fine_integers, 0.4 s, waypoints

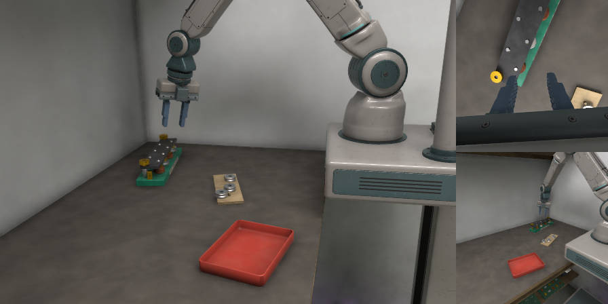R 598 -21 965, 22 -5 -97, -78 -62 -14, 40. Base. Camera 169 1090 1252, 23 -92 -31, -97 -23 -3
59761,-2093,96470,-27590,13544,-3435,3988,0,0,0

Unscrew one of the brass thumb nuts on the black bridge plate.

63906,2091,94977,-19017,24014,-1519,3987,-7,0,0
